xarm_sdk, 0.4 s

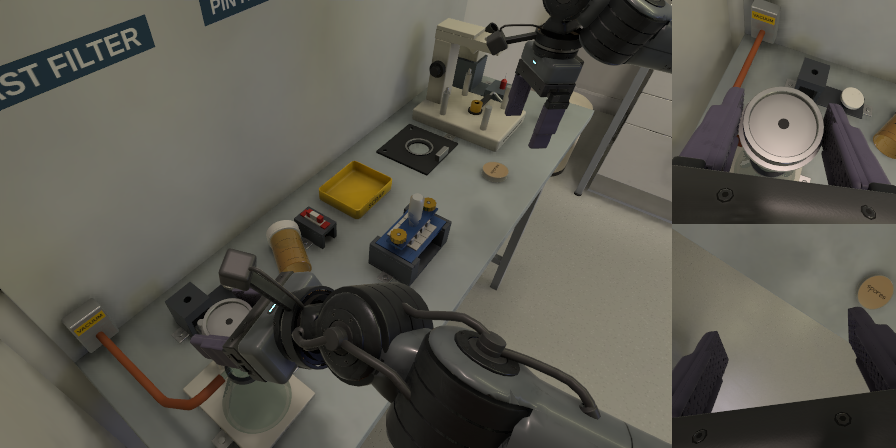R 463 28 1045, -1 6 -100, 86 -51 -4, 94. L 416 607 1045, 74 36 -57, 43 -90 -1, 60. Base. Camera 143 650 1456, 57 -40 -72, -58 -81 -1
right.set_servo_cartesian([463.4, 28.0, 1044.6, -177.7, -2.4, 59.2])
right.set_gripper_position(850)
left.set_servo_cartesian([415.9, 606.6, 1045.3, -179.5, -55.0, 25.3])
left.set_gripper_position(544)
base.move(0.0, 0.0, 0.0)

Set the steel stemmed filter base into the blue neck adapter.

right.set_servo_cartesian([463.6, 28.0, 1044.6, -177.7, -2.4, 59.2])
left.set_servo_cartesian([415.4, 606.5, 1024.8, -179.6, -55.0, 25.4])
left.set_gripper_position(455)
